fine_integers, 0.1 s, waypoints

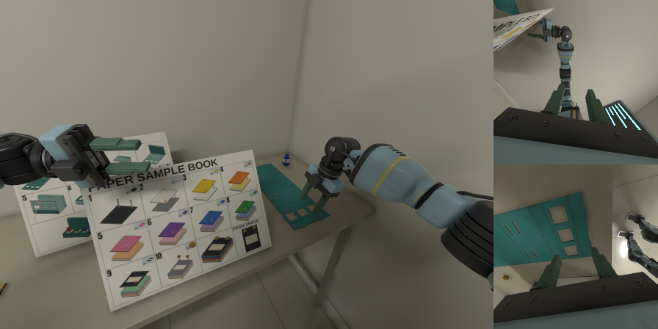R 654 -243 78, 4 26 -96, -93 -35 -13, 56. L 499 180 346, -1 -100 0, -17 1 99, 40. Base. Head -3 30. Camera 192 -5 503, 86 -5 -51, -5 -100 0
65353,-24337,7760,-23978,16226,1703,5601,49903,17953,34577,15619,-1403,1297,3997,0,0,0,-522,5302

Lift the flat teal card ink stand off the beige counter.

65378,-24610,7120,-24768,16783,1132,5601,49935,17895,34598,15620,-1392,1282,3997,48,-22,0,-522,5307
